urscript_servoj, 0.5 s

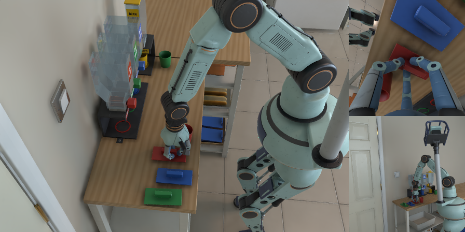R joints -20 35 118 -5 21 24, 394 149 849, 1 1 -100, 100 0 1, 16, tips 0 -15 147, 14 8 147, -14 8 147. Torso joints 302. Base. Camera 317 843 1878, 7 -64 -76, -99 -10 -1
servoj([-0.3435, 0.6165, 2.0575, -0.0893, 0.3637, 0.4259])
rq_move(227)
set_thumb([0.000, -0.015, 0.147])
set_index([0.014, 0.008, 0.147])
set_middle([-0.014, 0.008, 0.147])
set_torso([0.302])
set_base([0.000, 0.000, 0.0000])

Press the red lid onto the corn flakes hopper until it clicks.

servoj([-0.3444, 0.5883, 2.0628, -0.0845, 0.3862, 0.4216])
rq_move(254)
set_thumb([0.000, -0.001, 0.138])
set_index([-0.009, -0.004, 0.133])
set_middle([0.008, -0.004, 0.133])
set_base([0.000, 0.000, 0.0001])
